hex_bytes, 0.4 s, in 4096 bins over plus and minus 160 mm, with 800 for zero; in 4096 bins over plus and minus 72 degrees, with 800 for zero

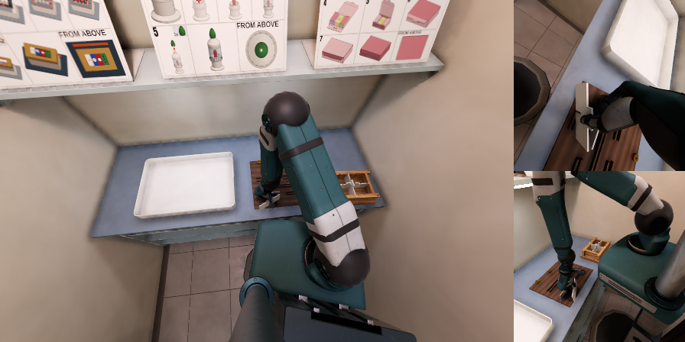R 62 869 323, 51 86 3, -83 49 27, 0, tips 33 35 125, 20 43 118, 5 36 71. Base. Camera 964, 0 88 48, 100 0 0

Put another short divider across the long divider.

78C6965898017FB803FFF800800800800800800800800800800800800
